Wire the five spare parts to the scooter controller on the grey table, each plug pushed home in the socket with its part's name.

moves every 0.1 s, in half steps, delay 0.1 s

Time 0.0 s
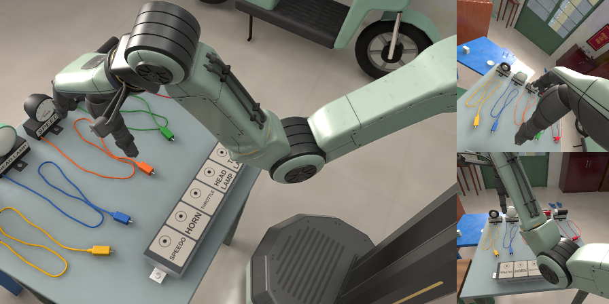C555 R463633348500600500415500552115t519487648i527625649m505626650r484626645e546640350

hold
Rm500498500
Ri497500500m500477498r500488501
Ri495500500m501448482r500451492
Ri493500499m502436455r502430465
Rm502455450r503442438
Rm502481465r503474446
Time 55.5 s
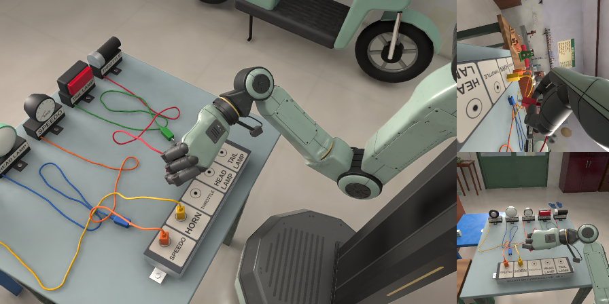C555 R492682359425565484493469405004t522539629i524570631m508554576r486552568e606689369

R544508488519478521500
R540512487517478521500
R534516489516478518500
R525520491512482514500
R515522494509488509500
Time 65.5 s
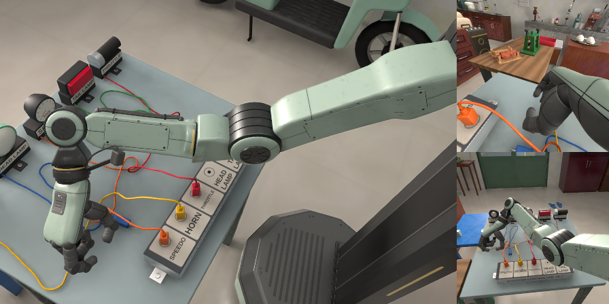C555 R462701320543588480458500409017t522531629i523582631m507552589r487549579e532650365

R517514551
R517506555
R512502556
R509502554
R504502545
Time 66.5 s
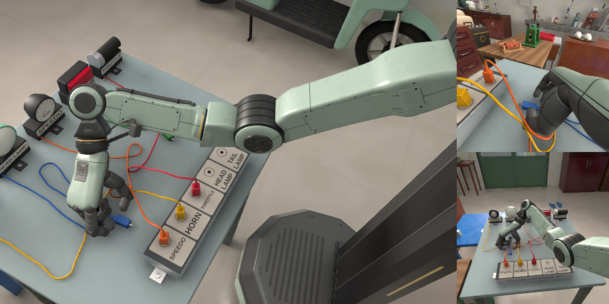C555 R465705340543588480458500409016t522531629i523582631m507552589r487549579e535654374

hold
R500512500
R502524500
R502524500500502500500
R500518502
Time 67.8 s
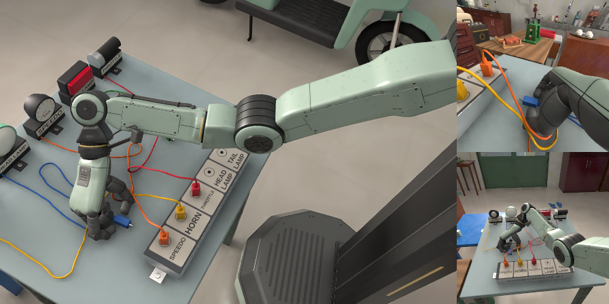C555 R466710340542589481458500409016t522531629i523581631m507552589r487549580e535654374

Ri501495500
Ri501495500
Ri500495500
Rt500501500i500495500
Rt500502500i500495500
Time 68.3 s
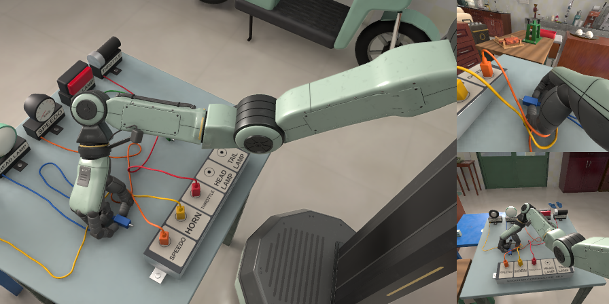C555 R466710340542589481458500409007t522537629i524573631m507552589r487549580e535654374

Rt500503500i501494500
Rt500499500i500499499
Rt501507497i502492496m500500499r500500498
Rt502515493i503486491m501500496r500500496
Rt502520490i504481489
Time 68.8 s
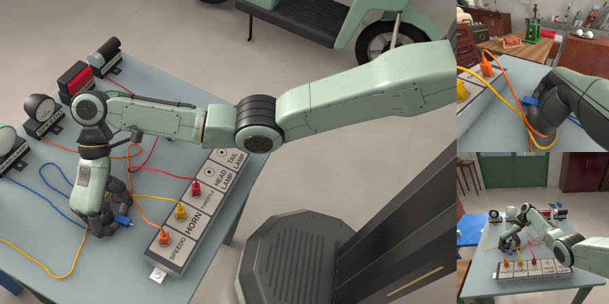C555 R466710340542589481458500409003t523538628i525570631m508552588r487549578e535654374

Rt502519491m500500496r500500496
Rm500500496r500500497
Rm500500496r500500497
Rm500500496r500501497
hold
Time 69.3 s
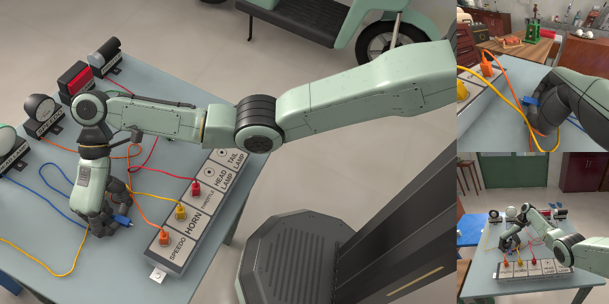C555 R466710340542589481458500409003t522539628i524570631m508553581r487549573e535654374

Rt502519490m500500496r500501497
R500486500499498504500
R498462502500496512500m500501497r500501497
R494436501499494520500
R492416503500492526500
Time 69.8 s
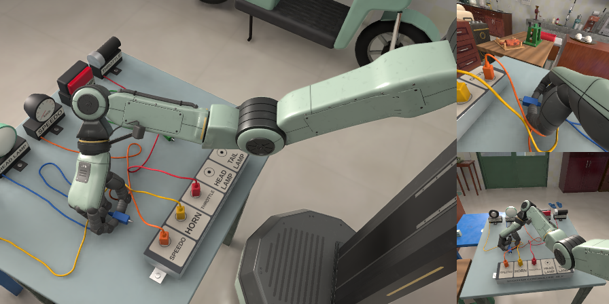C555 R465704341537591481460498408003t522539628i524570631m508553577r486551569e537656374

R493404505500490530500i504481488r500501499
R497404506502488533500
R505412509502488533500
R522434515499488534500
R541458522499488534500
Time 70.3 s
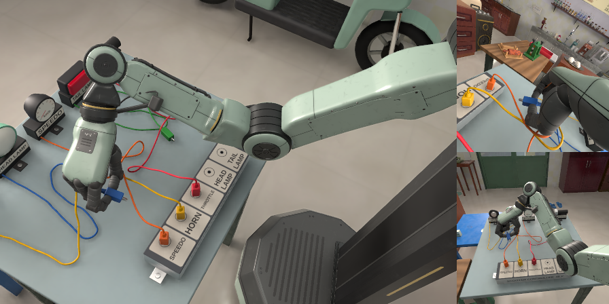C555 R463680342509598485471488405003t522539628i525570631m508554576r486552568e540660374

R553474526501488535500
R559482526501488535500
R561486529501488535500
R561486529501486535500
R558488530501486535500
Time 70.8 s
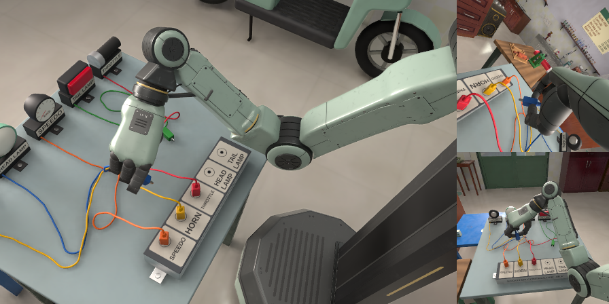C555 R477673350476596485487482402003t522539628i525570631m508554576r486552568e556672377

R558490530499488534500
R558494530500488532500
R558498530501488535500
R558506530501488535500
R558512532501488535500
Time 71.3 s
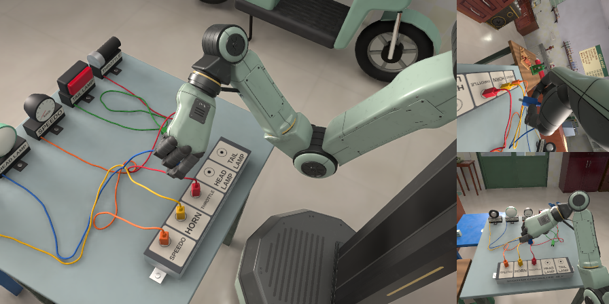C555 R492670358447583482505481402003t522539628i525570631m508554576r486552568e575682379

R556518532501488535500
R556524532501488535500
R556526534501488535500
R552534531501488535500
R541552526502488533500
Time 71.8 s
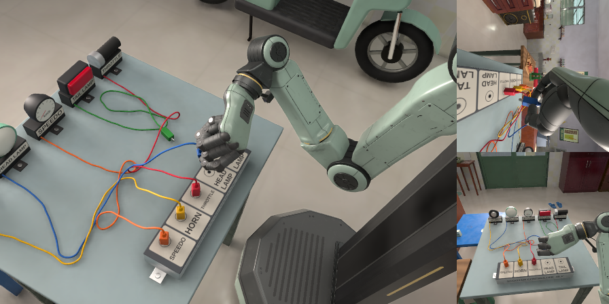C555 R508676367423558474523488404003t522539628i525570631m508554576r486552568e603689373

R526564516500490528500
R511560508501494520500
R502544502501498510500
R500522500
hold
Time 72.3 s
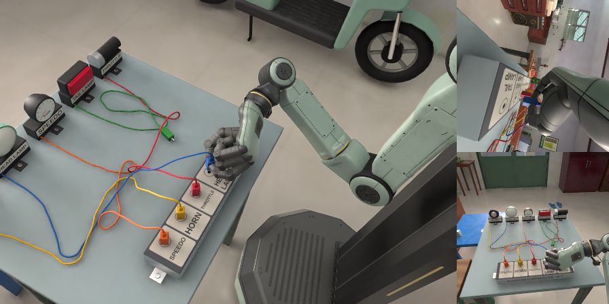C555 R511688369416545470530492405003t522539628i525570631m508554576r486552568e612689367

hold
hold
hold
R502504500
R504508499
R504508499
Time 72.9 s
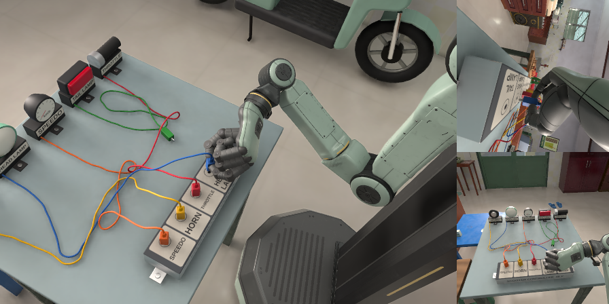C555 R511688369416545470530493405003t522539628i525570631m508554576r486552568e612689367

R502508500
R498508500
R496508499
R496510499
R496512501
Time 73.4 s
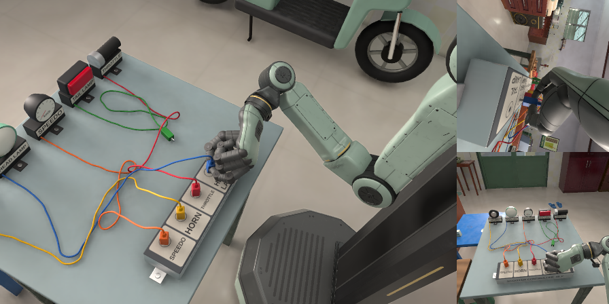C555 R512690368416545470530492405003t521539628i525570631m508554576r486552568e613689366

R498514502
R498516502
R498518502
R498520502
R495524503
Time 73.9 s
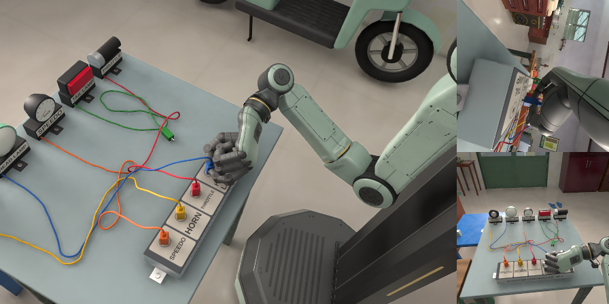C555 R511691368416545470530492405003t519540627i525571631m508554576r486552568e614689366

R495524503
R496524501
R496522501
R496526501
R496528501
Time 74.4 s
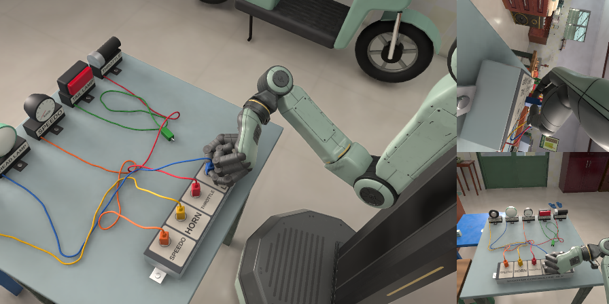C555 R511693369416545470530492405003t518540627i524571631m508554576r486552568e614689366

hold
hold
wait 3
R496518501t505509497i502489495
R496512501t500501500i500499500
R496506499t500499500i500501500
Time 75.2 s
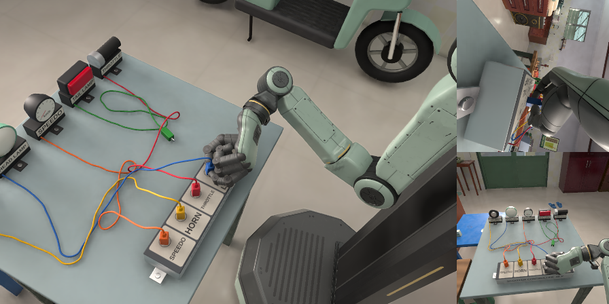C555 R511694369416545470530492405002t516540626i525571632m508554576r486552568e614689366

R496502499
R496500499t501498501i500501500
Rt501498501i500501500
Rt500494501i499505500m500500501r500500501
Rt503490502i498511499m500499506r500498505
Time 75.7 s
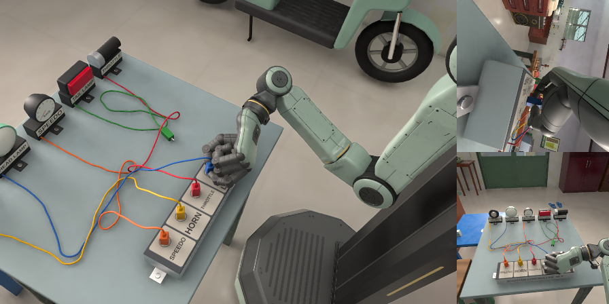C555 R511694369416546470530492405008t516537627i524574632m508554576r486552568e614689366

Rt505492502i499508499m500500507r500497508
R502496502t505497501m500500507r500497508
R517484506500500498500t503501500m500500507r500499506
R529472510499504492500t502502500i500499500m500499506r500500504
R523464509494510483500
